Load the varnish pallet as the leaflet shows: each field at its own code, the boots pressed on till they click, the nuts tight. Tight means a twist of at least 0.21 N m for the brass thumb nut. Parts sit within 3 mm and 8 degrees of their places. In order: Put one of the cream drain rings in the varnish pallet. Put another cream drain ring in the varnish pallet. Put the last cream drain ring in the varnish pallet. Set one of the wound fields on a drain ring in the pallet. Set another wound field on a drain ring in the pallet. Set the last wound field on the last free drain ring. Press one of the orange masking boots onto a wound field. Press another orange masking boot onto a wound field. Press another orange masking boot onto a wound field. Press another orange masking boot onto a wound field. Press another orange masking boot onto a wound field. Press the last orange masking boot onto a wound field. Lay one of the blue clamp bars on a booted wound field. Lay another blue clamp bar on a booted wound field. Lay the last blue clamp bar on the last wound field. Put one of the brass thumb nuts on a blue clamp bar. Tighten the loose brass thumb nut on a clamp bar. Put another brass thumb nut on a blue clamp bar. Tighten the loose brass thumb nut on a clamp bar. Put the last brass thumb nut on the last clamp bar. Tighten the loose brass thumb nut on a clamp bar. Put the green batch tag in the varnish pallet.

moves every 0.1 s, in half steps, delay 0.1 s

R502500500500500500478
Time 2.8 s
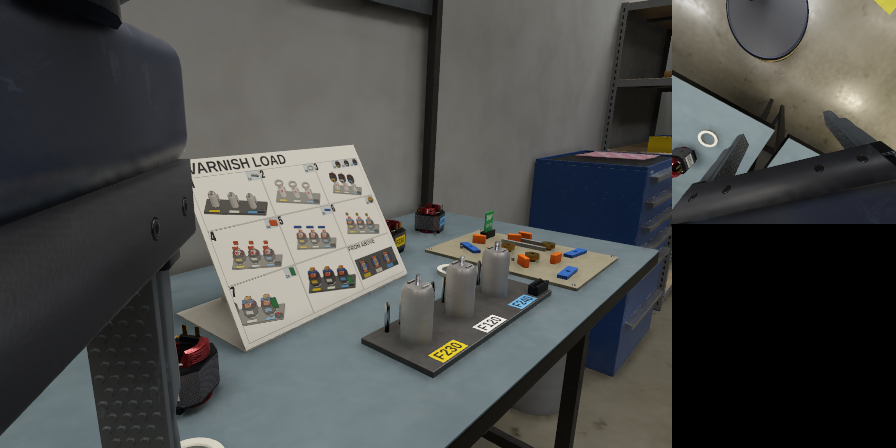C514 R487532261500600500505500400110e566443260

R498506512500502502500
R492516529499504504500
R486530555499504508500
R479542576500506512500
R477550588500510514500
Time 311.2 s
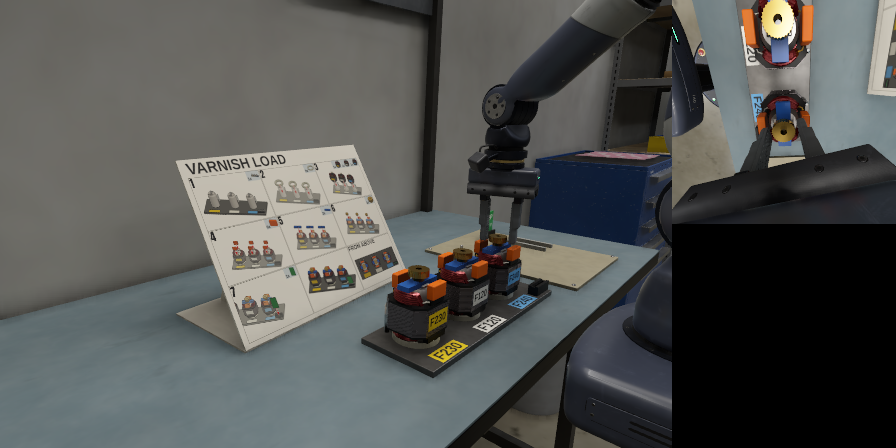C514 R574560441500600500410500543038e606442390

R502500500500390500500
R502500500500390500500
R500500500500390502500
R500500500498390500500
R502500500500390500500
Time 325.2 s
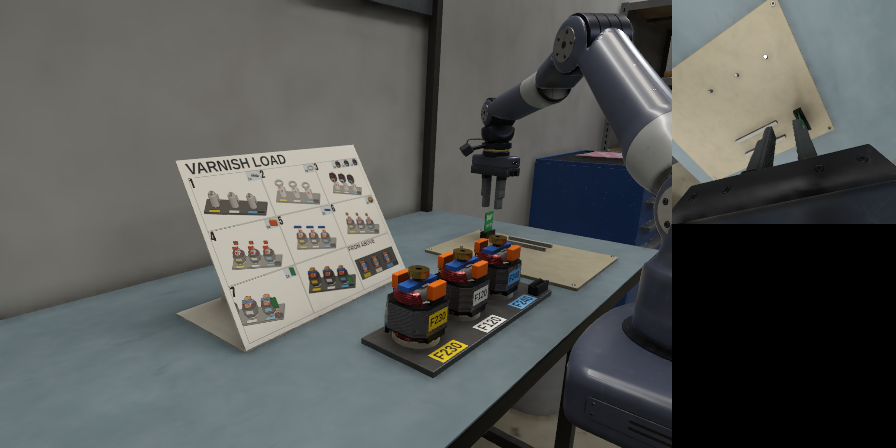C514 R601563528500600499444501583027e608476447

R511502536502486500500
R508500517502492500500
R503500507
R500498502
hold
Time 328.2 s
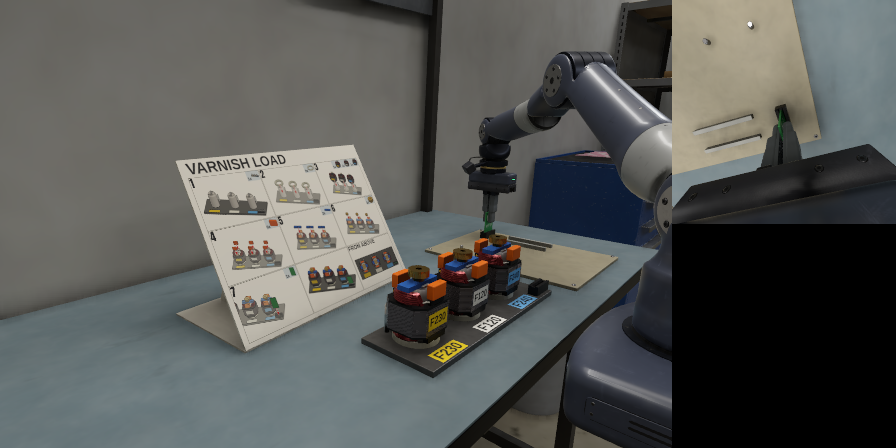C514 R603575536500600499430501572002e609490456

hold
R502484498
R501470494
R501458482
R497456463498500502500
R494464428
R492480400495500503500
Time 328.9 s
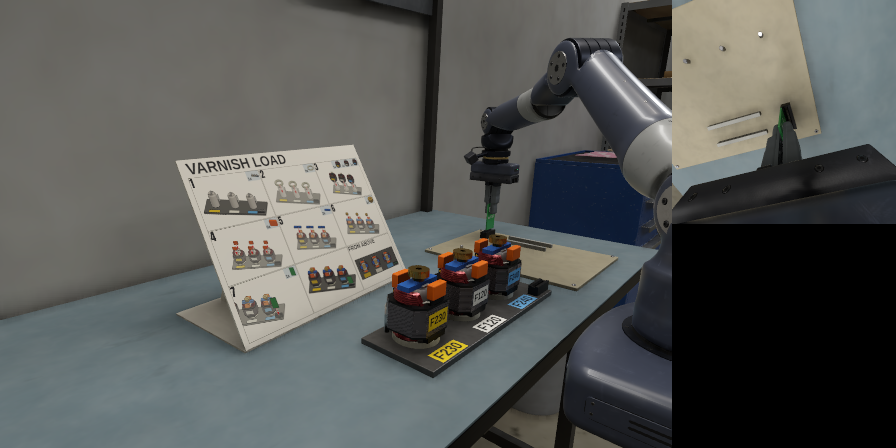C514 R603567533500600499430500572002e609483453

R492488388495500503500
R492494388495500503500
R492498388495500503500
R492500388495500503500
R492500388497500504500
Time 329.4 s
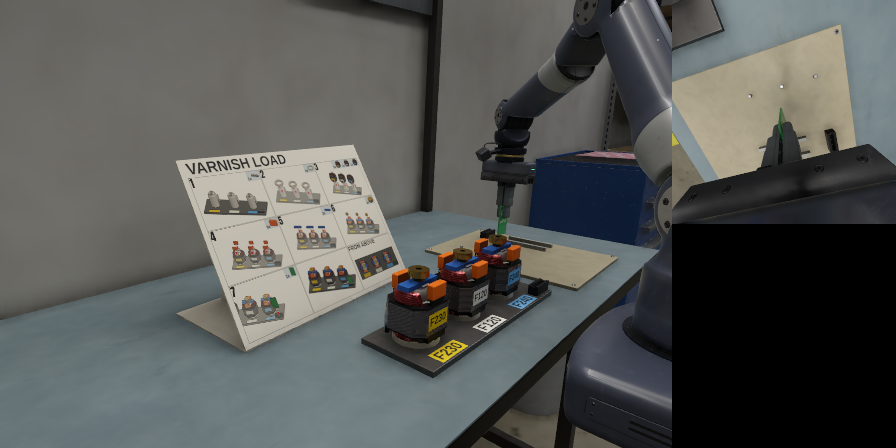C514 R601565504497600496430500572002e610462434

R492500388497500504500
R492500388495500503500
R492500388495500503500
R492500388495500503500
R492502388495500503500
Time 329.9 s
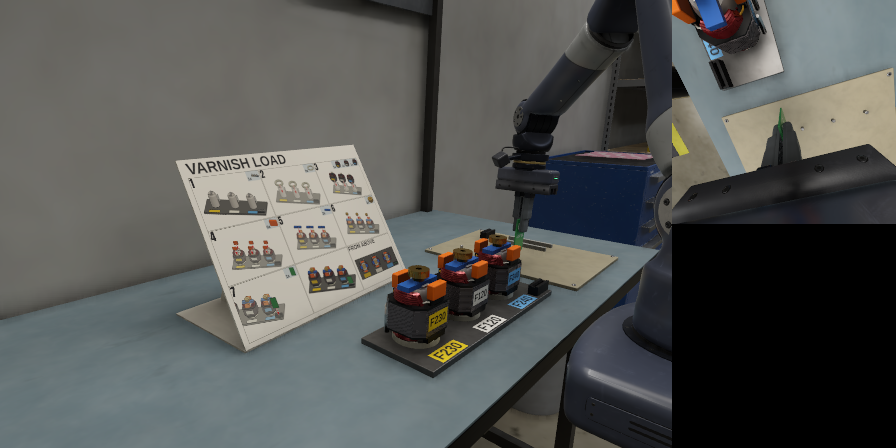C514 R598565473493600494430500572002e610449415

R493502394495500503500
R492500400495500503500
R495500424
R497500453498500502500
R499500478
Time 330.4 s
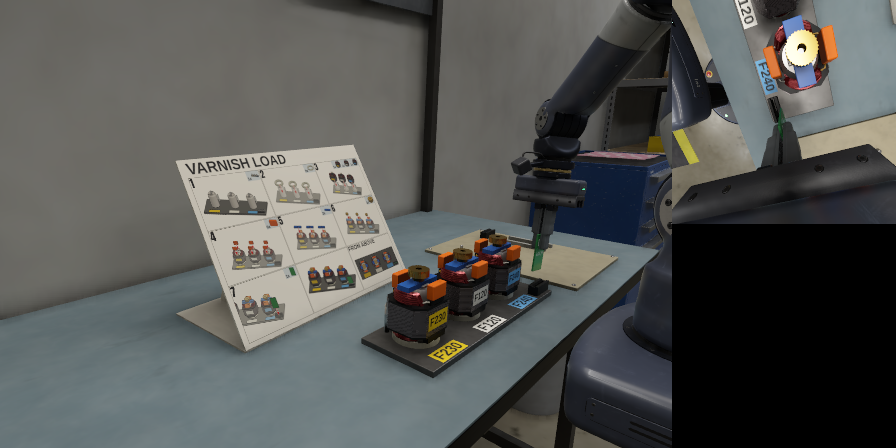C514 R596565446491599491430500572002e612443398

R499500492
R501500496
hold
hold
hold
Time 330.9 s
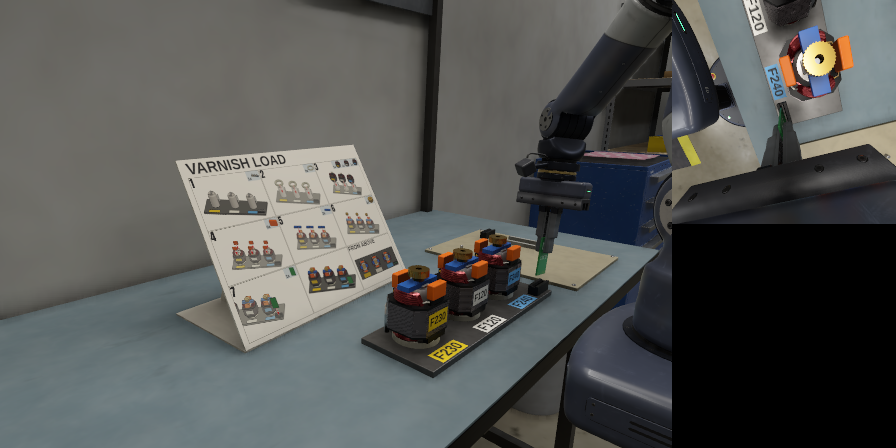C514 R596566442490599490430500572002e612442396

hold
hold
hold
R500500502
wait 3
R500510498
R498518498
R500520500
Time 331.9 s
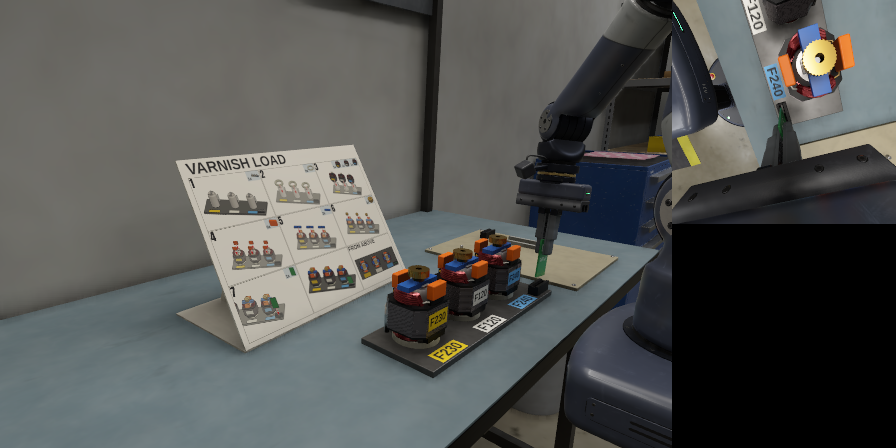C514 R596567442490599490430500572002e612442397

R502516500
R502510502502502502500
R504506503502502500500
R502506502505500497500
R500510500507500493500
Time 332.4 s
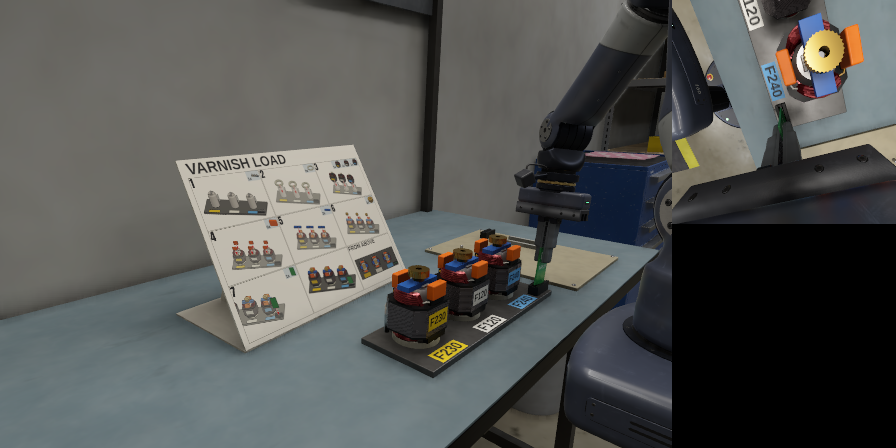C514 R596570443490599491431500572002e611443400

R498514498512500488500
R497516495514500486500
R496512497512500490500
R498510500505500495500
hold
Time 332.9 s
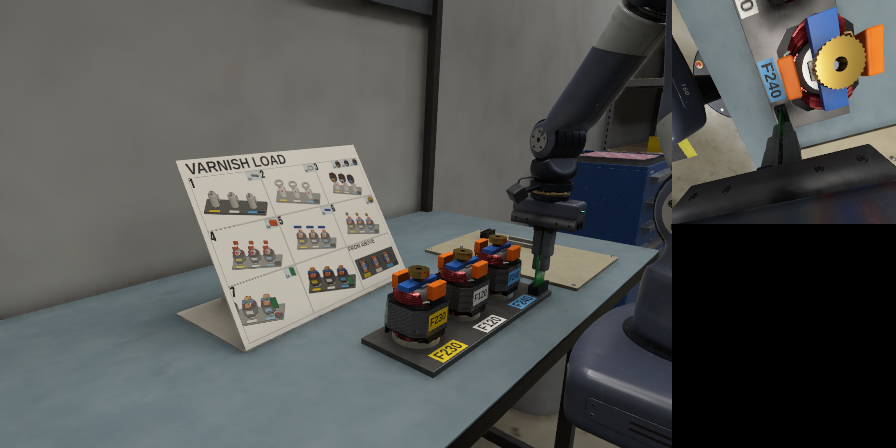C514 R595574442499600500431499572002e609443399

R500502500
hold
hold
R500502500500500500518
hold
hold
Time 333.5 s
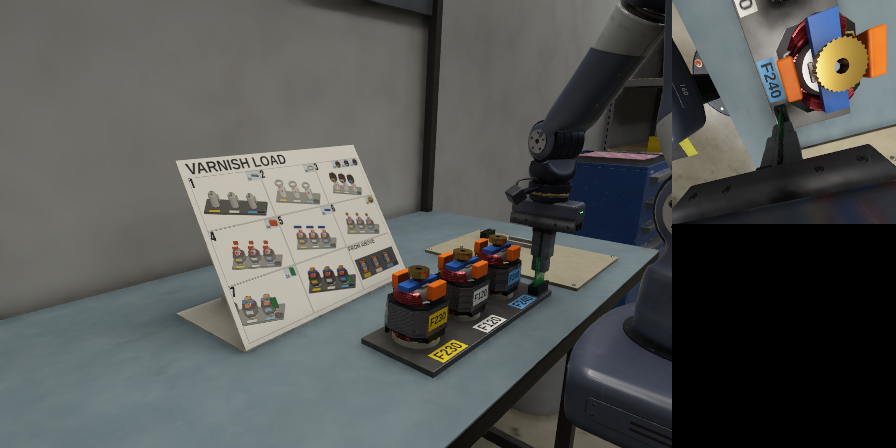C514 R595574442500600500431500572008e608443399

hold
hold
hold
R500488500
R502466500
R507440505
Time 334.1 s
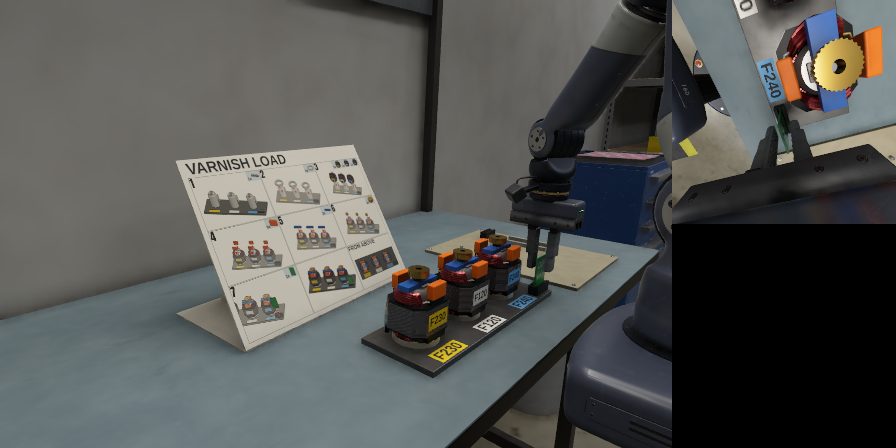C514 R595572442500600500431500572020e609443399

R518416515
R528404526500500500540
R537404536500500500540
R543410541500500500540
R544414543500498498540
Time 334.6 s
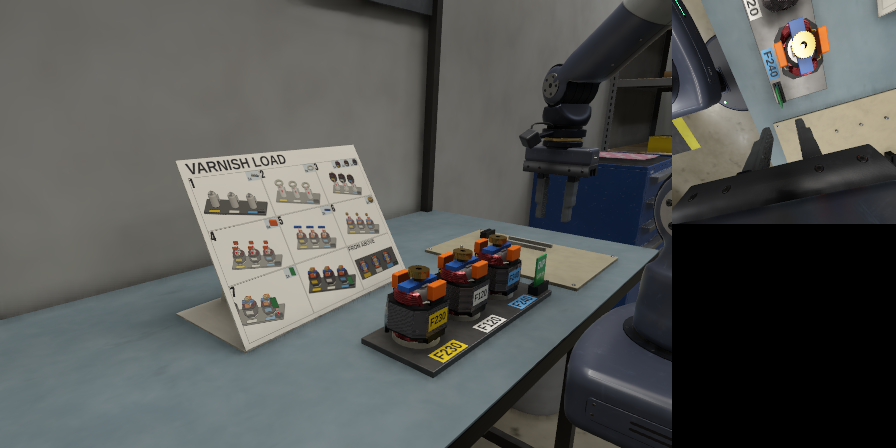C514 R602549448499600500431499572039e615440382

R539428536498498498537
R528450526
R516472516
R507488507
hold
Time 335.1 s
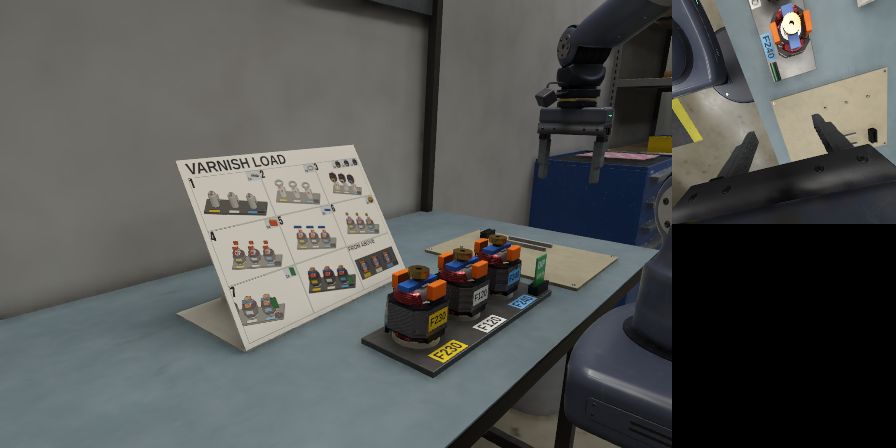C514 R610534455500600500430500572080e616440379

hold
hold
hold
hold
hold
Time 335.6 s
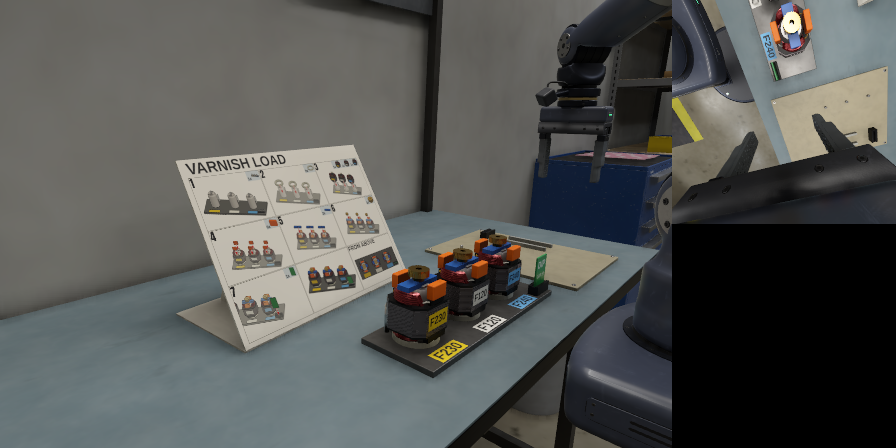C514 R610534455500600500430500572080e616440379

hold
hold
R500500500
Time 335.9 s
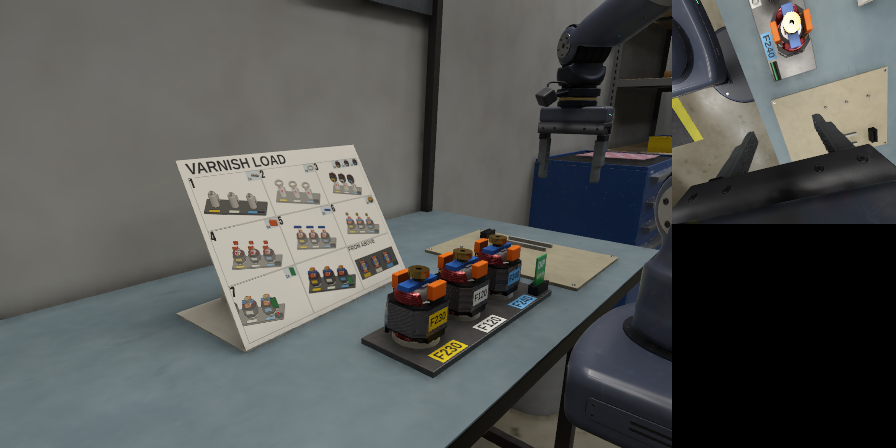C514 R610534455500600500430500572080e616440379

done
